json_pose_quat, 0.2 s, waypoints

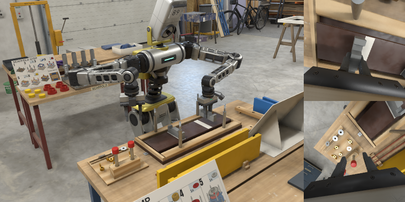R 270 -401 1031, 1 0 -100, 60 80 0, 50. L 320 97 883, 0 1 -100, -11 -99 -1, 24. Base. Camera 1208 -1106 1604, -69 61 -39, 67 74 -5
{"right": {"position": [0.270, -0.401, 1.031], "rotation": [0.003, 0.317, 0.949, 0.000], "gripper": 0.050}, "left": {"position": [0.320, 0.097, 0.883], "rotation": [0.004, -0.998, 0.056, 0.001], "gripper": 0.024}, "base": [0.000, 0.000, 0.000]}

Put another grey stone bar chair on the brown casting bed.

{"left": {"position": [0.319, 0.063, 0.872], "rotation": [0.001, -0.998, 0.056, -0.001], "gripper": 0.000}}
